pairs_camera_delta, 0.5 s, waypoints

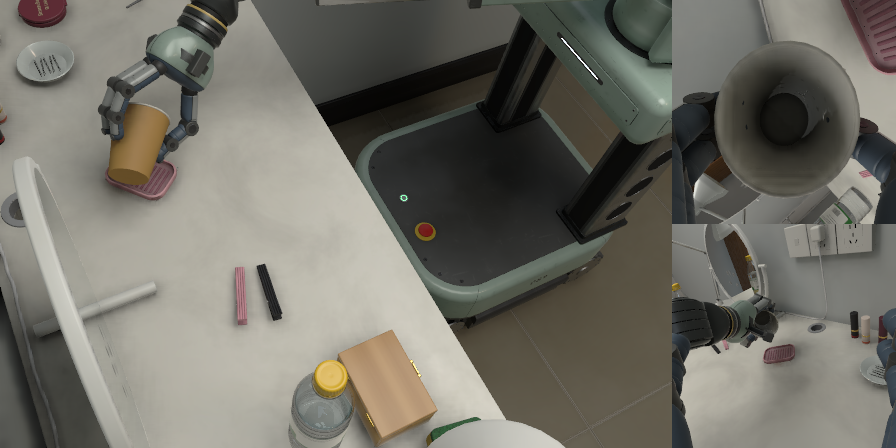R -224 -466 925, -30 84 -45, -95 -20 25, 126, tips 0 -75 146, 12 74 147, -12 74 147. L -250 -109 863, -50 87 -1, 57 34 75, 55, tips 0 38 146, 12 -34 147, -12 -33 147. Camera 1566, 9 -51 -85

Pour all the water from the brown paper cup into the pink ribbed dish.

R: position x=+0 y=+0 z=+0 | L: position x=+37 y=-8 z=+2 rotation rx=+23.6 ry=-6.9 rz=-2.1 grip=-3 thumb thumb_x=+0 thumb_y=-2 thumb_z=+0 index index_x=+0 index_y=+1 index_z=+0 middle middle_x=+0 middle_y=+1 middle_z=+0
